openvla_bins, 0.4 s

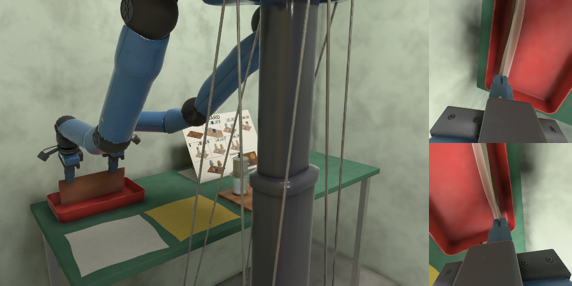R -405 105 1356, -18 84 51, -57 -52 64, 2. L -536 132 1260, -18 84 51, 57 52 -64, 2. Base. Camera 552, -1 -97 -26

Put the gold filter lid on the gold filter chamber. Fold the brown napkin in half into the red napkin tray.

139 144 118 128 128 128 0 138 144 119 128 128 128 3 128 128 128
